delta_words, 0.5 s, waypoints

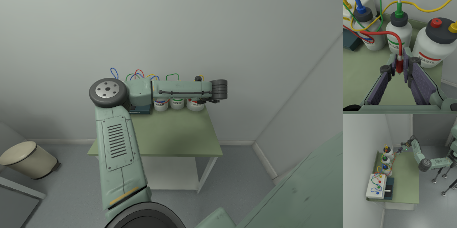R 108 363 567, -27 60 76, 94 -1 34, 12. Base. Head -30 41. Camera 556, 0 66 75, 100 0 0

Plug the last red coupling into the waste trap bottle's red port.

R right 47 up 52 away 99 tipaway 31 cw 15 tipleft 6 close 12 B500500500
